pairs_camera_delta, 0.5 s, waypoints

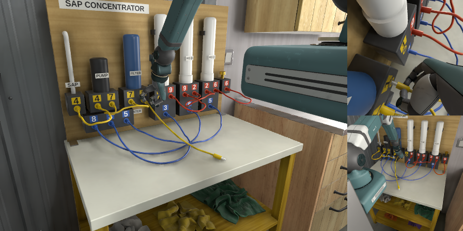R -123 -48 957, -77 56 30, 62 56 55, 2, tips 17 35 106, 18 58 108, 7 45 62. Camera 404, 1 -95 -32

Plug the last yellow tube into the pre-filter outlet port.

position x=-3 y=-5 z=+6 rotation rx=+0.0 ry=+0.5 rz=+0.1 grip=-2 thumb thumb_x=+3 thumb_y=+12 thumb_z=-6 index index_x=+2 index_y=-11 index_z=-6 middle middle_x=+0 middle_y=+0 middle_z=+0
